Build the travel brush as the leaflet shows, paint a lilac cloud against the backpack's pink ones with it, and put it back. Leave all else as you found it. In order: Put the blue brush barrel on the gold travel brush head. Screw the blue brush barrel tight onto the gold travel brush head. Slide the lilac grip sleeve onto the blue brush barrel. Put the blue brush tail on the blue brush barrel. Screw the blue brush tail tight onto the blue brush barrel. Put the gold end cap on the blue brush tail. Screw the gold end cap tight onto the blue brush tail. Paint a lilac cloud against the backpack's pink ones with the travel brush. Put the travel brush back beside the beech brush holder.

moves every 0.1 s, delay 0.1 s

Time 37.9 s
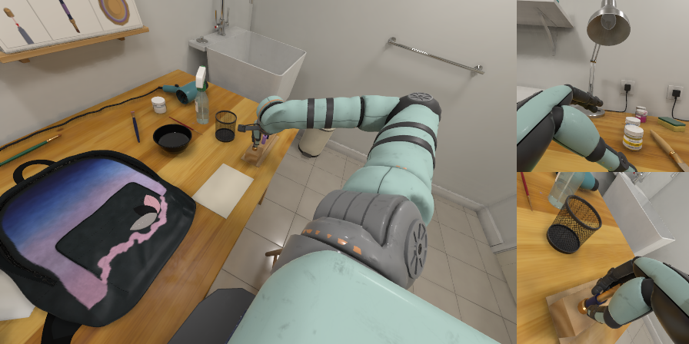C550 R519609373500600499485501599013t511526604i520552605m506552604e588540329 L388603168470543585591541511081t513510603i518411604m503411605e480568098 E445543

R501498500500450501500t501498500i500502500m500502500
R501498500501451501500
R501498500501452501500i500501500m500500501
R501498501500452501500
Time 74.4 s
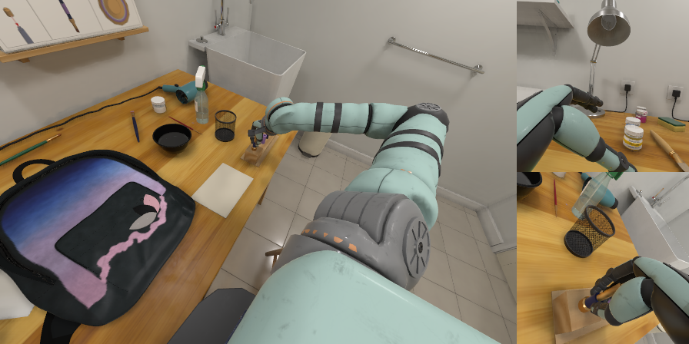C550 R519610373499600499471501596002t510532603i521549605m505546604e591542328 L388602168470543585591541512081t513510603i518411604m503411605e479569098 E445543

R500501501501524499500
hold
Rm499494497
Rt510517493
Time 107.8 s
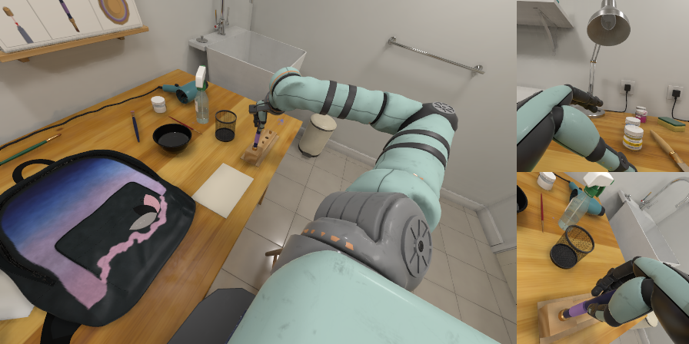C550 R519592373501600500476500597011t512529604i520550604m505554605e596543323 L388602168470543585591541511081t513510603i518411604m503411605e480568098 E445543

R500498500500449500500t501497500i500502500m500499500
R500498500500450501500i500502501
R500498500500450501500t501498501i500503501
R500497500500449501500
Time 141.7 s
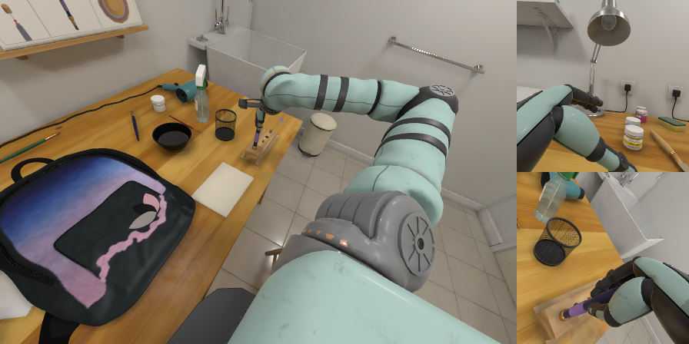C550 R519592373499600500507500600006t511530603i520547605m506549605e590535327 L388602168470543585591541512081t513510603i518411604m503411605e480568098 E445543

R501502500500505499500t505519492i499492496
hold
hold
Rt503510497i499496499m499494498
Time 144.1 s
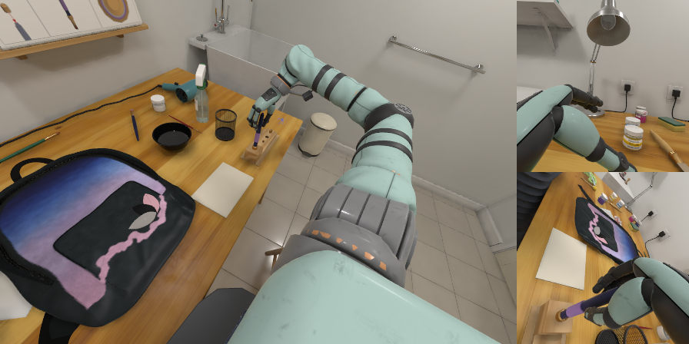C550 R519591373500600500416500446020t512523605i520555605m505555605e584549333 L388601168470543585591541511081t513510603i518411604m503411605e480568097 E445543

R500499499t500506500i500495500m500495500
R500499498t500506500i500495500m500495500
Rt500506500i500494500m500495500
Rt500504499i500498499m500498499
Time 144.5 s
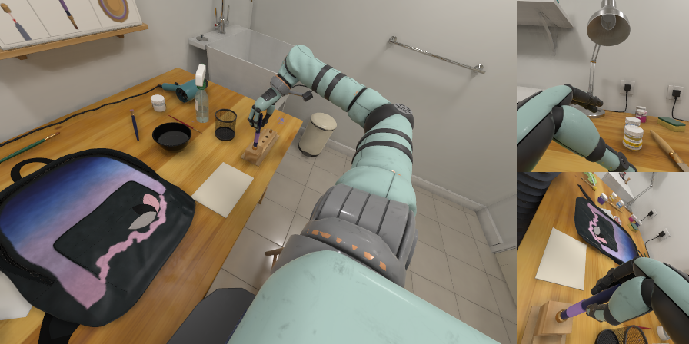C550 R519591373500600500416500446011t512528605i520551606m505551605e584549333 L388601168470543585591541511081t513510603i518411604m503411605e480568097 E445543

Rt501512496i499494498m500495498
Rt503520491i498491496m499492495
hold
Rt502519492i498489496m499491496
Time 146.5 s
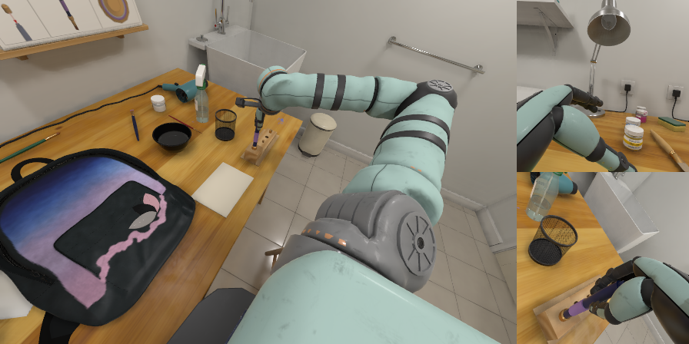C550 R519592373499600500512500599004t511532604i521550605m505547604e588534328 L388602168470543585591541512081t513510603i518411604m503411605e480568098 E445543

hold
hold
Rt504511496i497491497m500496498
R501500499t501504499i499497499m500499499
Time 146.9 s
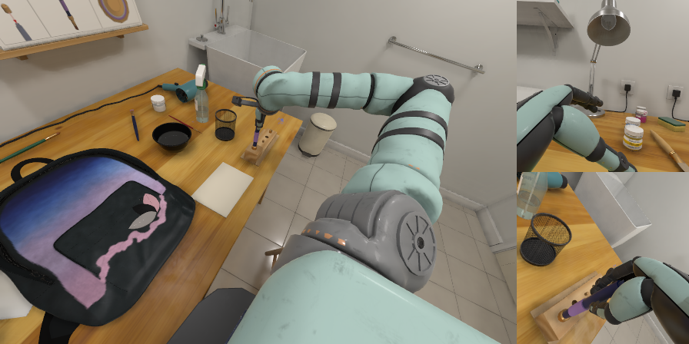C550 R519592373500600501516499599004t511532604i521550605m505547604e586532329 L388602168470543585591541511081t513510603i518411604m503411605e480568098 E445543

Rt500499500i500501500m500501500
R501499500499497500500t500499500i500501500
R501498500499479500500t500498500i500501500m500502500e517517492
R501498499500460500500t500498500i500502500m500503500
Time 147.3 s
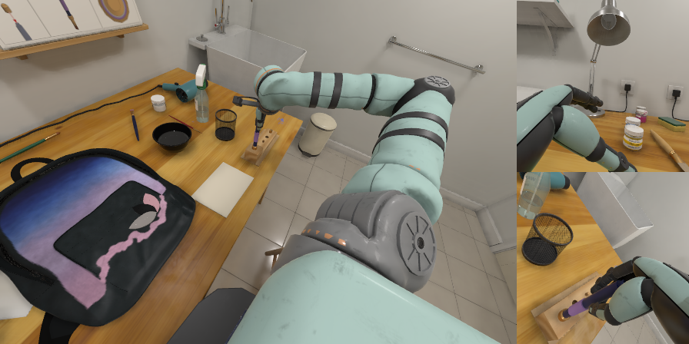C550 R519592373500600500510500600007t511530604i522552606m505548604e587533329 L388602168470543585591541511081t513510603i518411604m503411605e480568098 E445543

R501499498500451500500t500495500i500504499m500506500
R502499499500450500500t501495500i499504499
R501498500500450501500i499502500m500504501
R500498500500449501500t501497501
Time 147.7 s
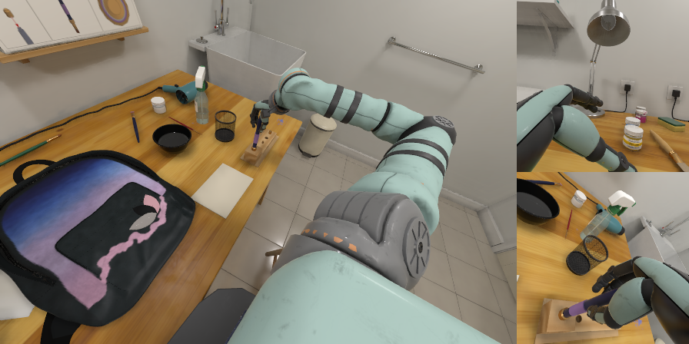C550 R518593373501600499441501581016t511526604i521556605m505553604e597547322 L388603168470543585591541511081t513510603i518411604m503411605e479569098 E445543

R500497500500449501500
R500497500500450501500t501499500i499499500
R500498500500450501500
R500498500500450501500t501500500
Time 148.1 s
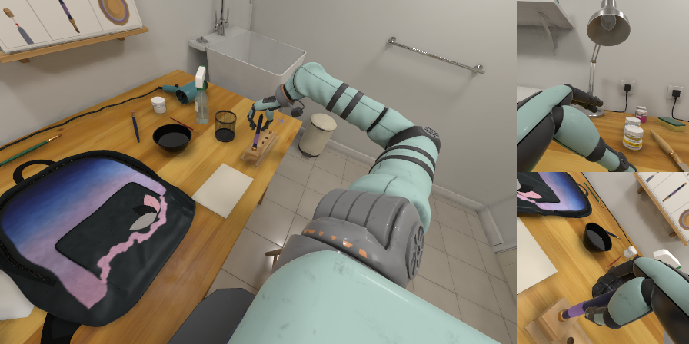C550 R518593373501600500403501526019t512524605i521556605m505555605e596554323 L388603168470543585591541511081t513510603i518411604m503411605e479569098 E445543

R500498499500449500500
R500497499500453500500
R501496500500471500500
hold
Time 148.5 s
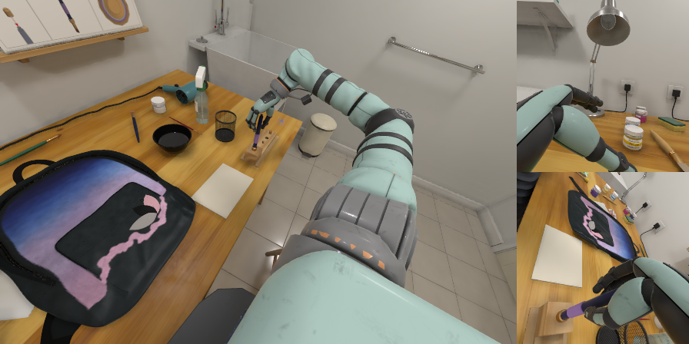C550 R518593373500600500412500453019t513524605i520555605m505555605e585551332 L388603168470543585591541511081t513510603i518411604m503411605e479569098 E445543

hold
hold
hold
hold
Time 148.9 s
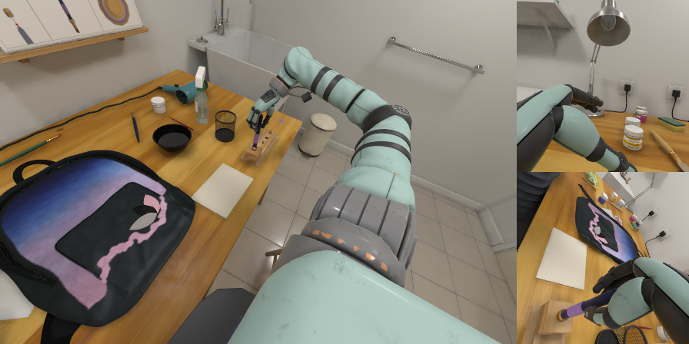C550 R518592373500600500416500446019t513524605i520555605m505555605e583550333 L388602168470543585591541511081t513510603i518411604m503411605e479568098 E445543

Rt500505500i500495500m500495500
R500499499
Rt500505500i500495500m500495500
Rt500505500i500495500m500496500
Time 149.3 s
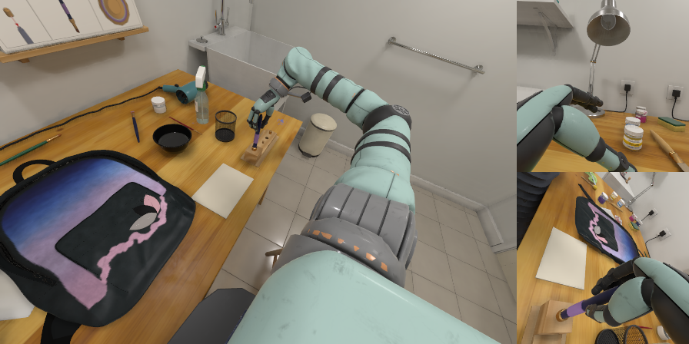C550 R518592373500600500416500446011t513527605i520551605m505551605e583550333 L388603168470543585591541511081t513510603i518411604m503411605e479569098 E445543

Rt500506498i500497499m500497499
Rt501515494i499493497m499494496
Rt502522491i498491496m499491495
Rt502520491
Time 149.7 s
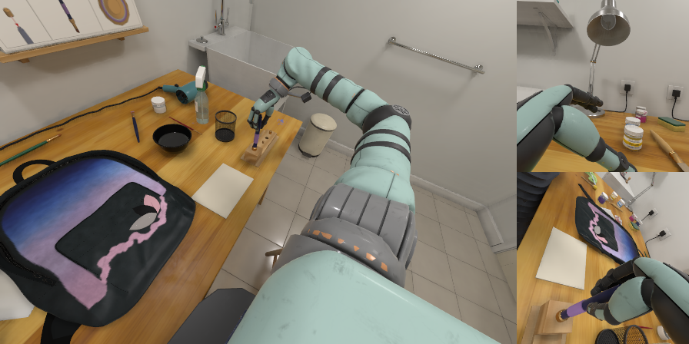C550 R518592373500600500416500446006t513530604i520549605m505549605e583550333 L388603168470543585591541511081t513510603i518411604m503411605e479569098 E445543

Rt503520491i498490496m500490495
Rt503521491i498489496m500489495
R501499499
R501501499
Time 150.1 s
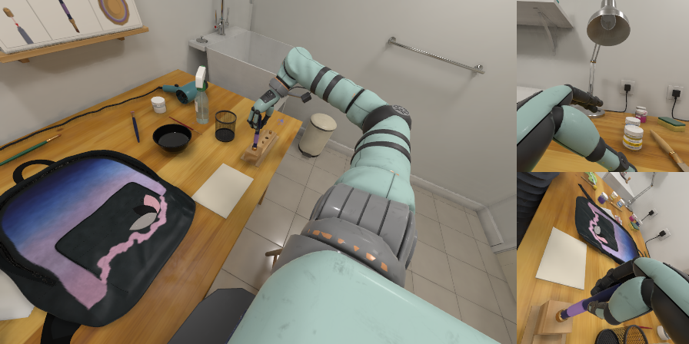C550 R518592373500600500416500446005t513531604i520549605m505549605e583550333 L388603168470543585591541511081t513510603i518411604m503411605e479569098 E445543

R500501499500511500500
R500501499499531500500
R501501499500545500500t503519492
R502502499500550500500
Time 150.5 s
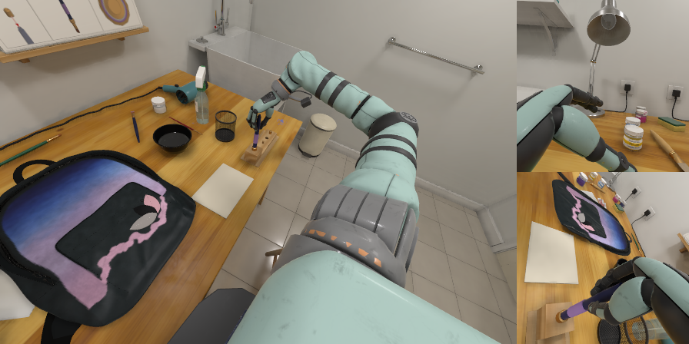C550 R518593373500600500403500474005t512531604i520548605m505549605e587552331 L388603168470543585591541511081t513510603i518411604m503411605e480569098 E445543

R502502500500551500500e525501477
R501501500500551500500
R500502500501550500500t505518493i498492497m499490495
R500502499501550500500
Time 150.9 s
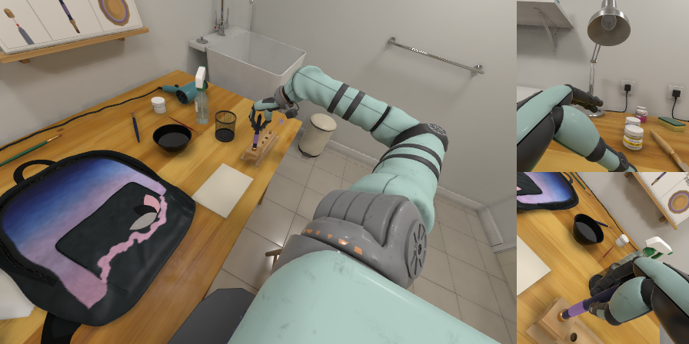C550 R518593373501600499413501549005t511531604i520548605m505549605e597551322 L388603168470543585591541512081t513510603i518411604m503411605e479569098 E445543

R500502499500550501500
R500502500500550501500
R501502500501551500500t507517493
R501502500501551499500
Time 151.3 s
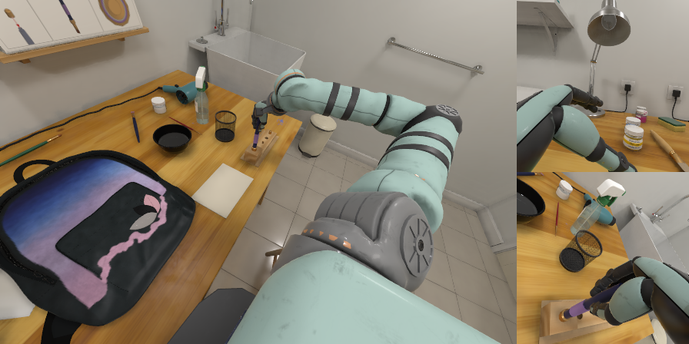C550 R518593373499600499471501596004t510532603i521548605m504549605e595542323 L388603168470543585591541512081t513510603i518411604m503411605e479569098 E445543

R500502501501539499500
R500501501501519500500t507518493i497490496m500489495
R501501500500505500500
hold
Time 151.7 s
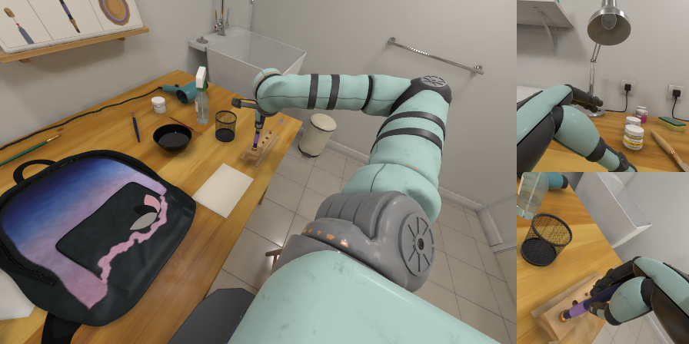C550 R518593373499600501516499599004t511532603i521548605m504549605e586533330 L388603168470543585591541512081t513510603i518411604m503411605e480569098 E445543

hold
Rt504510497i499495498m500495498
Rt500501500i501500500m500501500
R501500499t500499500i500501500
R501499499t500498500i500502500m500502500
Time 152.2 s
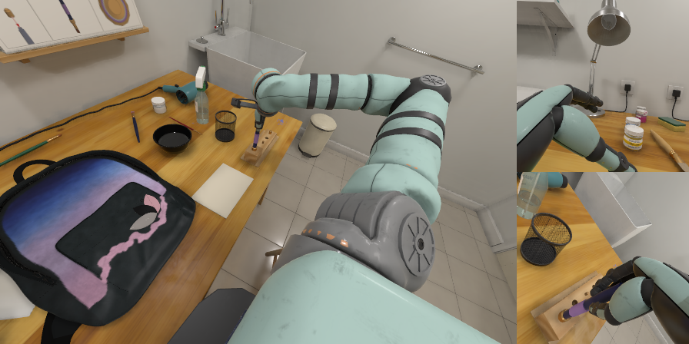C550 R518593373500600501516499599005t511531604i521548605m504549605e585533330 L388603168470543585591541512081t513510603i518411604m503411605e479569098 E445543

R501495500500494500500t500498500i499502500m500502500
R501489500500487500500t501498500i500503500m500503500
R501482499500479500500t501491500i500509500m500510500
R501477499500472500500t502490500i500509500m501509500
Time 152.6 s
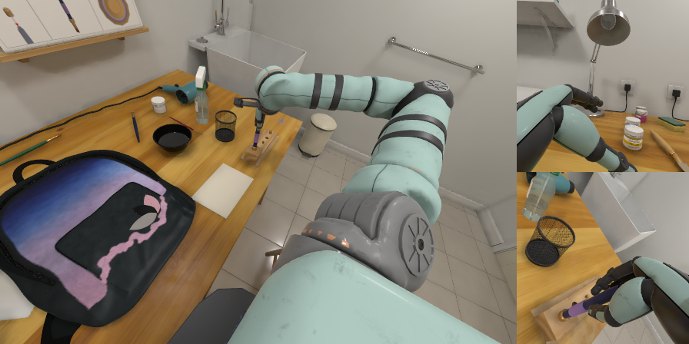C550 R518591373500600500506500600011t510528604i521551605m504552605e588535328 L388603168470543585591541511081t513510603i518411604m503411605e480569098 E445543

R501472499500466500500i499507500m501506500
R502470501500461500500
R506477511500458500500
R512486523500458500500
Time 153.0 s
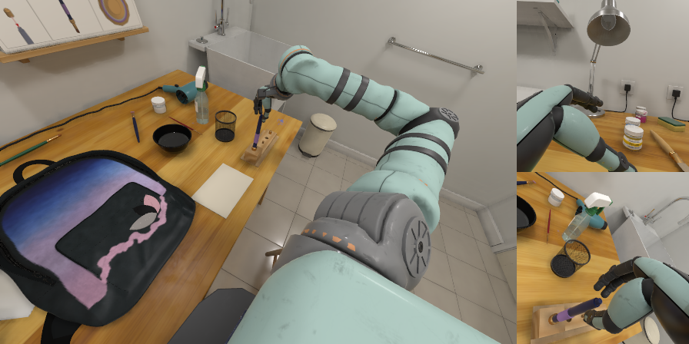C550 R518580373500600500457500590028t512519604i520560605m505560605e596544323 L388603168470543585591541511081t513510603i518411604m503411605e479569098 E445543

R517498532500462500500
R519508536500467500500
R518520536501479500500
R517529533501490500500
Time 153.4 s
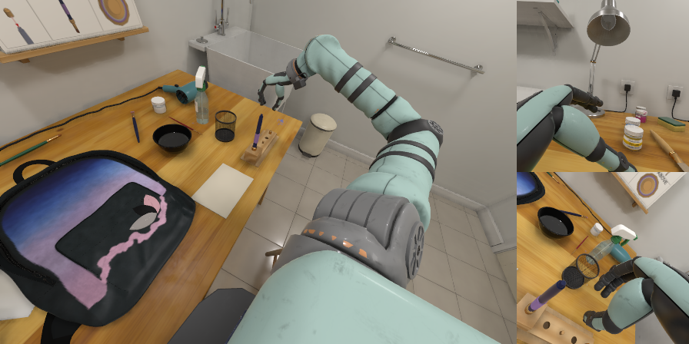C550 R525579386500600499414501552029t512519604i520560605m505560605e594550325 L388603168470543585591541511081t513510603i518411604m503411605e479569098 E445543

R517533531
R517535530
R516536530502500499500
R516534528
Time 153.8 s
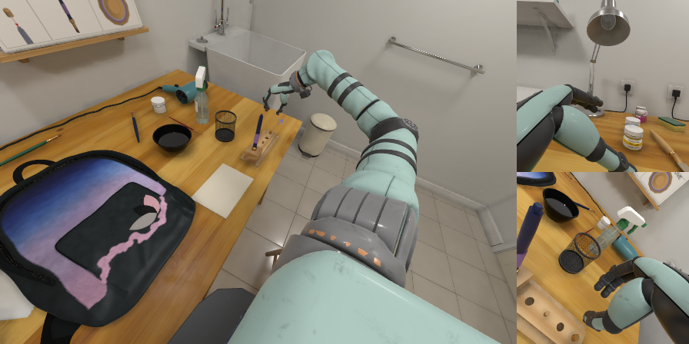C550 R531591399499600499410500544029t512519604i520560605m505560605e588556330 L388603168470543585591541511081t513510603i518411604m503411605e479569098 E445543

R513527522
R509519515
R505509507
hold
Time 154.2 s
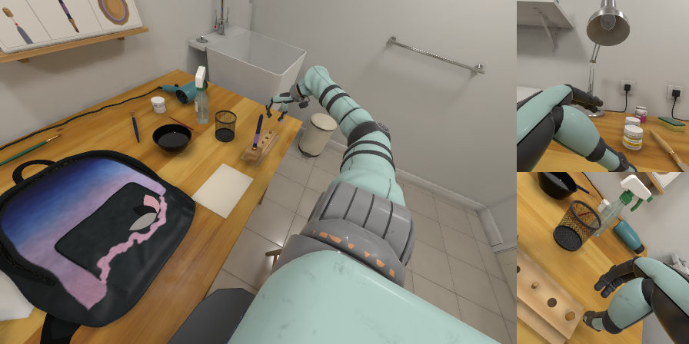C550 R537606411499600499410500543029t512519604i520560605m505560605e580563334 L388602168470543585591541511081t513510603i518411604m503411605e479568098 E445543

hold
R500498499
hold
R500506499
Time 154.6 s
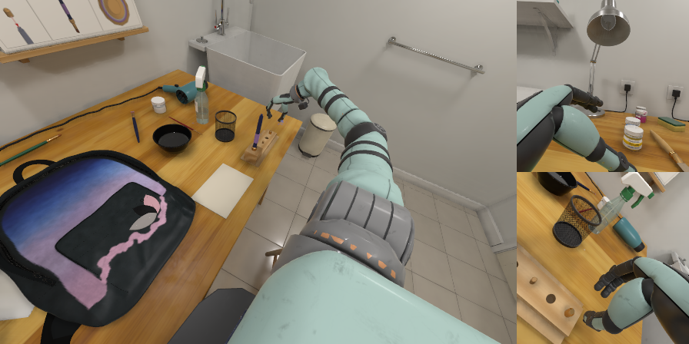C550 R537607412500600500410500544029t512519604i520560605m505560605e579563335 L388603168470543585591541511081t513510603i518411604m503411605e479569098 E445543

R500518500
R500527500
R500531499
R500528499
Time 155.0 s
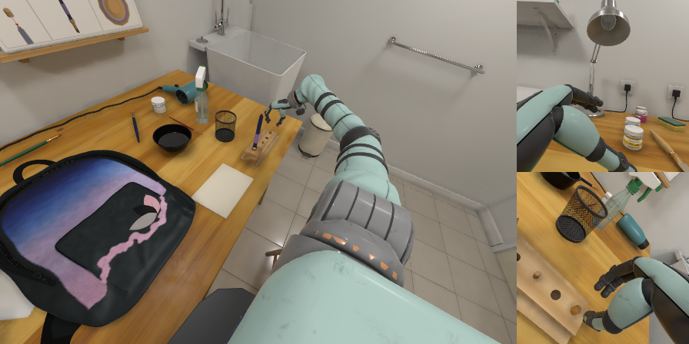C550 R537615412500600500410500544029t512519604i520560605m505560605e577568335 L388603168470543585591541511081t513510603i518411604m503411605e479569098 E445543

R501520499
R501511499
hold
R500500499
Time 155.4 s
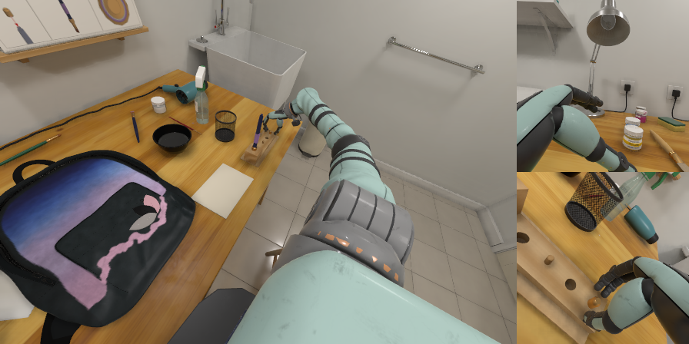C550 R537625412500600500410500544029t512519604i520560605m505560605e575573334 L388602168470543585591541511081t513510603i518411604m503411605e479568098 E445543

hold
hold
Rt500504500i500496500m500496500
hold
Rm500496500
